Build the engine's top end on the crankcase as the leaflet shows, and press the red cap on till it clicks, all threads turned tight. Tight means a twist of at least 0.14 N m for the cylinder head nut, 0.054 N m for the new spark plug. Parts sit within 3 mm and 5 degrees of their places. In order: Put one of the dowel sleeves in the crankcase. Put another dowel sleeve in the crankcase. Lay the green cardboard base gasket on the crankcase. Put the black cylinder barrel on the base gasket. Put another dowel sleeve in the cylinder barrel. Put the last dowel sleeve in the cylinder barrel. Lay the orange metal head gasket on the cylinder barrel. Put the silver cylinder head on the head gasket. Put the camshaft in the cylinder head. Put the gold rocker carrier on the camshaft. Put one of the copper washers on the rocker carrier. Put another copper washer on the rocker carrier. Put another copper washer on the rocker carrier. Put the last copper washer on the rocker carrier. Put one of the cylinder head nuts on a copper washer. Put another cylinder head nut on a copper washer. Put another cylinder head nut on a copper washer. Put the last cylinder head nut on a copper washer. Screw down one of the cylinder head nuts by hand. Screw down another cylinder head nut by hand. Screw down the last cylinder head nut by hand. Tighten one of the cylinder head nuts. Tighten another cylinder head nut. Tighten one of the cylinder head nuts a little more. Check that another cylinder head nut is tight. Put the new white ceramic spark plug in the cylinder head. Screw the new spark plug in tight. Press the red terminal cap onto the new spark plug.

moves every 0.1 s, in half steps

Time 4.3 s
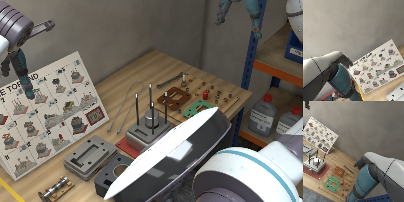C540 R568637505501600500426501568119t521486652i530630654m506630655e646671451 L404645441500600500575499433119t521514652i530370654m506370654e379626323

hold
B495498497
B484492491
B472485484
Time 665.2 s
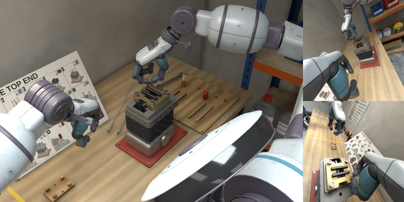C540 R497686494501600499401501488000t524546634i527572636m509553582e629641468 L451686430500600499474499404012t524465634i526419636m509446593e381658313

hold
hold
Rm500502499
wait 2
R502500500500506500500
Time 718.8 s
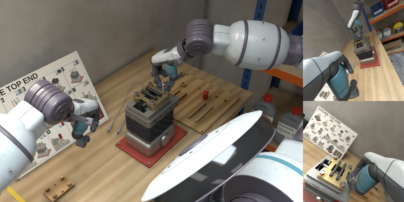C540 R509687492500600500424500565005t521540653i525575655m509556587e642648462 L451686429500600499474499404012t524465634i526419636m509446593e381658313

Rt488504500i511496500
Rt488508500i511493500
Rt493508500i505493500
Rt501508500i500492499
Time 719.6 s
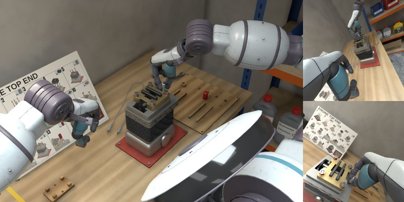C540 R509688492500600499424500565000t512551652i532566655m509556587e642648462 L451686430500600499474499404012t524465634i526419636m509446593e381658313

Rt507502499i497496498
Rt508502499
Rt509503499i496495498
Rt510503498i496494497
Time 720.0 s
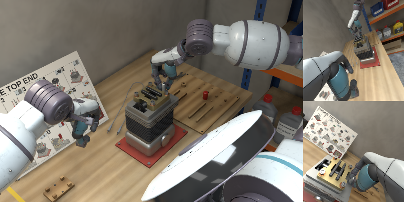C540 R509688492500600499424500565000t514548652i529569655m509556587e642648462 L451686430500600499474499404012t524465634i526419636m509446593e381658313

Rt510504498i495494497
Rt509506498
Rt508507498i499493498
Rt504504499i501495499
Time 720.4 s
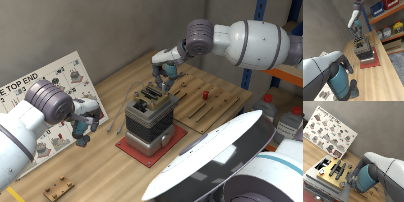C540 R509688493500600499424500565000t520545653i524571655m509556587e642648462 L452686430500600499474499404012t524465634i526419636m509446593e381658313

Rt503498499i500501499
Rt502494500i500505500
hold
Rt500497500
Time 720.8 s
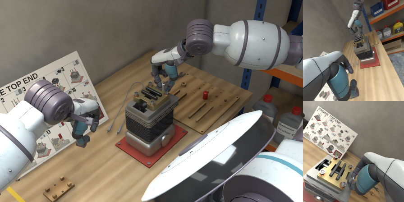C540 R509687492500600500424500565005t522540652i524575655m509556587e642648462 L451686429500600499474499404012t524465634i526419636m509446593e381658313

hold
Rt499500500
Rt500500501
Rm500499503
Rt500500501i499501500m500499506
hold
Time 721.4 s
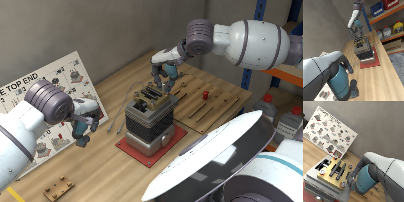C540 R509687492500600499424500565006t522539653i524576655m509555591e642648462 L451686430500600499474499404012t524465634i526419636m509446593e381658313

Rt500503500i500496500
Rt500506500i501494500
Ri501494500
Rt500505500i501494500
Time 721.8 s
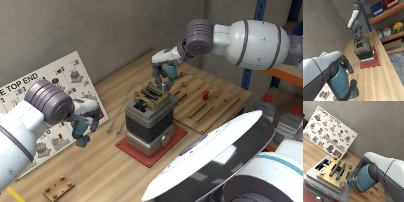C540 R509687492500600499424500565000t522543654i524572656m509555592e642648462 L451686430500600499474499404012t524465634i526419636m509446593e381658313

Rt500502499i500496499
Rt500505498i501493497m500499497
Rt500507498i501492497m500499496
Rt501508498i502491498
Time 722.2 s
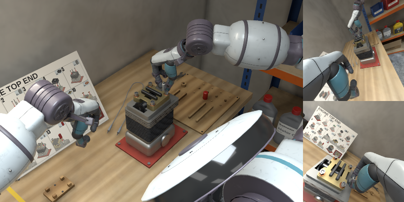C540 R509687492500600499424501565000t521544653i524570655m509554589e642648462 L451686430500600499474499404012t524465634i526419636m509446593e381658313

Ri501492498m500500496
Rm500500496
Rm500500496
Rm500500496
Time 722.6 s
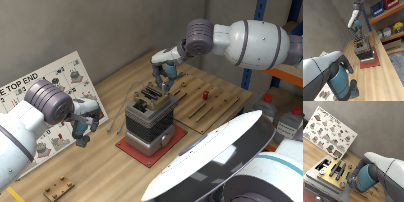C540 R509687492500600500424500565000t522544653i524570655m509554585e642648462 L451686430500600499474499404012t524465634i526419636m509446593e381658313

hold
Rm500500496
hold
hold
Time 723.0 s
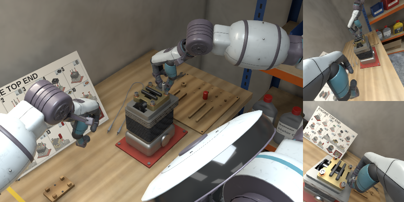C540 R509687492500600500424500565000t522544653i524570656m509554580e642648462 L451686430500600499474499404012t524465634i526419636m509446593e381658313

Rt501508498m500501498
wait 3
Rt501504499i501496499m500500502
Rt500496500i501504500m500500503
Rt498495500m500500504
Rt494497500i505502500
